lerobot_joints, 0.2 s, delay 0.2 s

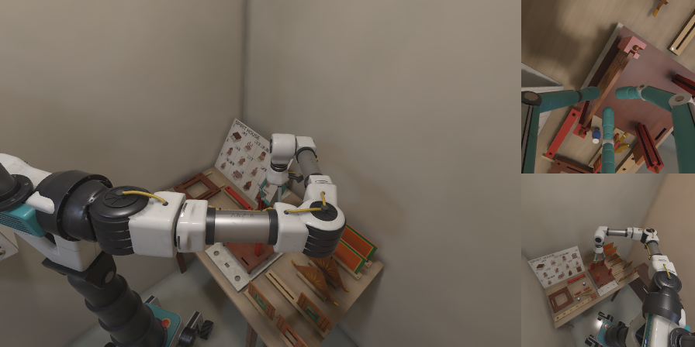R joints 79 75 -88 94 -94 82 49, 466 -428 223, -1 -1 -100, -87 49 0, 22, tips 0 -18 199, 14 9 199, -15 9 199. Torso joints 511. Base. Camera -206 -522 1037, 70 16 -69, 29 -96 7
{"j1.pos": 78.7, "j2.pos": 75.3, "j3.pos": -88.4, "j4.pos": 94.1, "j5.pos": -94.1, "j6.pos": 81.6, "j7.pos": 48.8, "grip.pos": 12, "thumb_x.pos": 0.0, "thumb_y.pos": -17.8, "thumb_z.pos": 198.9, "index_x.pos": 14.3, "index_y.pos": 8.8, "index_z.pos": 198.8, "middle_x.pos": -15.1, "middle_y.pos": 8.5, "middle_z.pos": 199.3, "t1.pos": 510.5, "forward.pos": 0.0, "left.pos": 0.0, "turn_left.pos": 0.0}

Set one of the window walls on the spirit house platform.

{"j1.pos": 78.9, "j2.pos": 75.3, "j3.pos": -88.3, "j4.pos": 94.1, "j5.pos": -94.0, "j6.pos": 81.9, "j7.pos": 48.7, "grip.pos": 12, "thumb_x.pos": 0.0, "thumb_y.pos": -17.7, "thumb_z.pos": 198.9, "index_x.pos": 13.7, "index_y.pos": 8.4, "index_z.pos": 198.7, "middle_x.pos": -15.2, "middle_y.pos": 8.5, "middle_z.pos": 199.2, "t1.pos": 510.5, "forward.pos": -0.1, "left.pos": -0.1, "turn_left.pos": 0.0}
